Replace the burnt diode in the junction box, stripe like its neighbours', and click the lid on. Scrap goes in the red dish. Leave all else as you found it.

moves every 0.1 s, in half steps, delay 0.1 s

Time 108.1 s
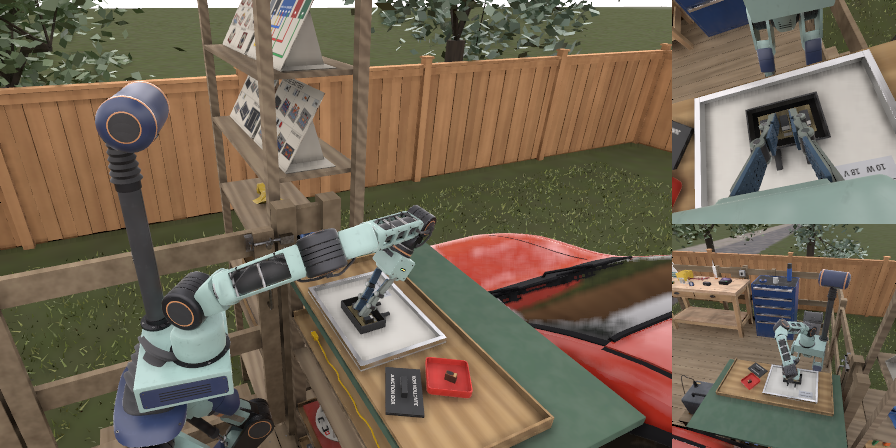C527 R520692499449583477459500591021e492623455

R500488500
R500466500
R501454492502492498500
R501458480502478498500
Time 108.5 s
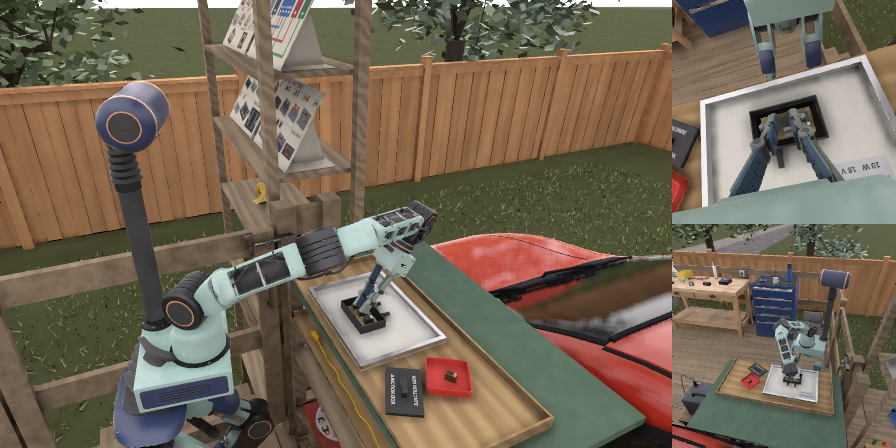C527 R520688499449583477459500591021e491622455

R502468466502464498500e478466498
R503482460505454497500e470454499
R503490456505450497500e469460489
R504492452503446496500e464458484
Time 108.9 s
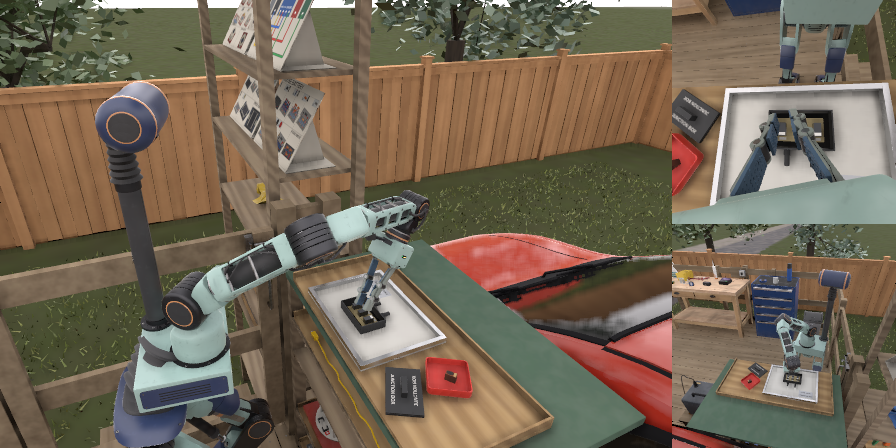C527 R521682491460585466434499575021e486614454

R504494452505446497500e459456481
R504496450505448497500e456460470
R505498444505448497500
R506498442503448496500
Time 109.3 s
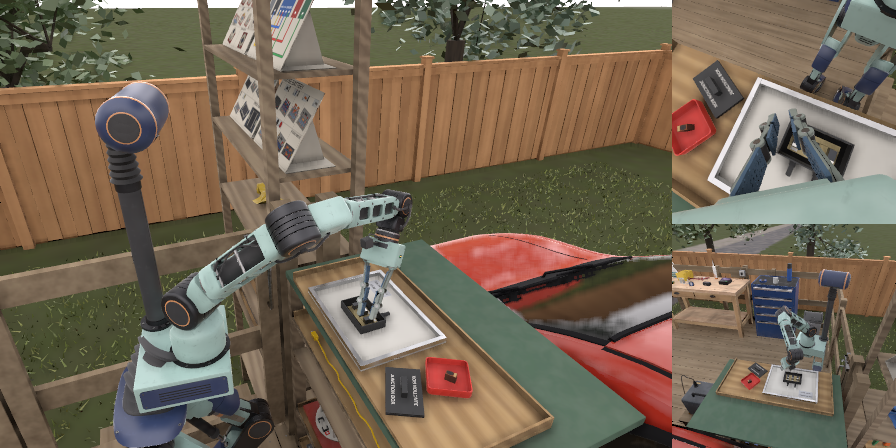C527 R522681480478587456410499543021e478606449

R505498448501448496500
R504500454499448496500
R502500462494448497500
R504500462492446497500
